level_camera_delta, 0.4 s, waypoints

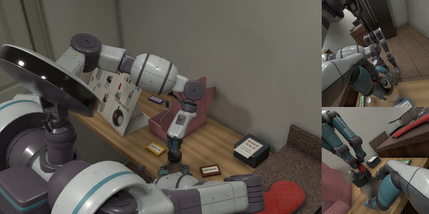R 19 1230 1181, 10 38 92, 99 1 -11, 59, tips 22 16 153, 29 96 155, 6 96 154. L 28 1109 1178, 0 100 1, 43 -1 90, 7, tips 22 -43 153, 33 -68 154, 9 -73 155. Base. Camera 1299, -2 60 80, 100 3 0

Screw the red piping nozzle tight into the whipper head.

R500500500500500500485t503535493i500478496m500489498 L500500500500550500493t502477492i498511496m500513494 B500500500
